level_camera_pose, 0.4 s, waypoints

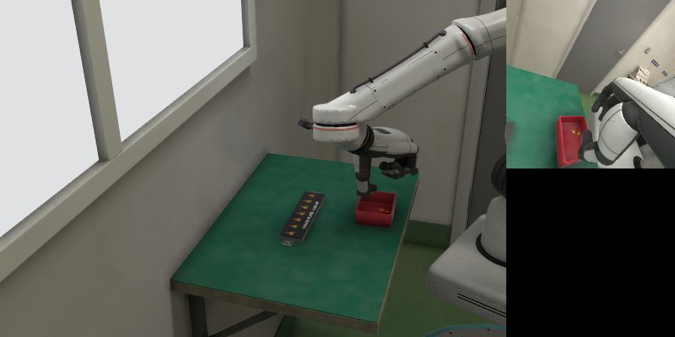R 265 689 1220, 16 97 17, 76 -23 61, 29, tips 23 32 157, 23 102 158, 9 62 105, -14 57 94, -30 56 84. Camera 767, -2 46 89, 100 4 0
R566672555516597517576477561029t500500500i500500500m500500500r500500500l500500500

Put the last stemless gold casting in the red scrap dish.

R564663548487599510573503568029t500499500r500501499
